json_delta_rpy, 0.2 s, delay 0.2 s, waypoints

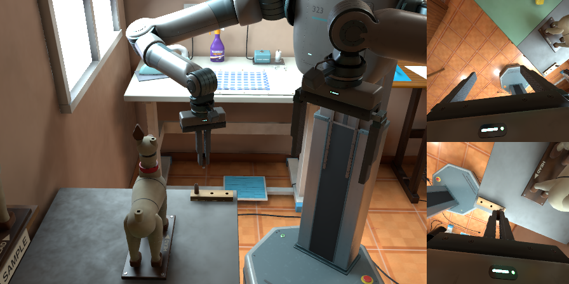R 421 -237 169, 0 0 -100, 81 -59 0, 9. L 597 232 457, 0 0 -100, 0 -100 0, 128. Base. Camera 1258 498 920, -66 -54 -52, -64 77 0

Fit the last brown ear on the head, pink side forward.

{"right": {"position": {"x": 57.2, "y": -8.5, "z": 88.9}, "rotation": {"roll": 0.1, "pitch": 0.0, "yaw": 24.0}, "grip": 0.00}, "left": {"position": {"x": 0.0, "y": 0.9, "z": 0.1}, "rotation": {"roll": 0.0, "pitch": -0.1, "yaw": 0.0}}, "base": {"forward": -0.1, "left": -0.1, "turn_left": 0.1}}
